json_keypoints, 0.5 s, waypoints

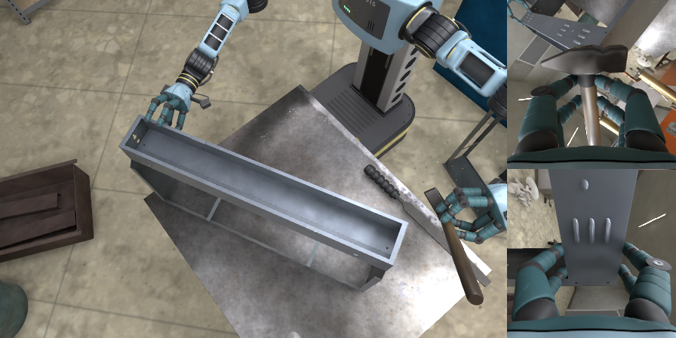R 822 -19 359, 89 45 0, -1 0 100, 72, tips 19 -42 132, 19 47 131, -19 47 131, -19 -42 131. L 486 611 446, 83 -40 -39, 9 78 -61, 16, tips 19 10 127, 19 -22 133, -19 -20 132, -19 14 129. Camera 862 590 1276, -16 -36 -92, -79 61 -10
{"right": {"points": [715.0, -73.4, 358.5, 822.5, -19.6, 312.7, 822.0, -19.3, 405.2], "thumb": [18.5, -41.8, 131.5], "index": [18.6, 46.9, 131.3], "middle": [-18.6, 46.7, 131.3], "ring": [-18.6, -42.0, 131.4]}, "left": {"points": [386.2, 658.9, 492.5, 487.7, 625.3, 435.2, 484.5, 597.3, 457.1], "thumb": [19.1, 9.9, 126.8], "index": [18.6, -22.0, 133.0], "middle": [-18.6, -19.7, 131.9], "ring": [-18.6, 14.4, 129.2]}}

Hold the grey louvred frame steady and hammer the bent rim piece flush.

{"right": {"points": [715.7, -74.2, 356.2, 823.0, -20.5, 317.2, 823.0, -20.2, 395.0], "thumb": [18.5, -26.8, 130.6], "index": [19.6, 14.9, 127.3], "middle": [-17.6, 14.7, 127.4], "ring": [-17.6, -17.0, 128.4]}, "left": {"points": [395.4, 674.5, 395.3, 464.2, 646.0, 300.6, 465.5, 627.1, 309.6], "thumb": [18.7, -13.6, 113.2], "index": [16.6, 23.0, 106.0], "middle": [-20.6, 24.3, 101.9], "ring": [-20.6, -22.6, 104.2]}}
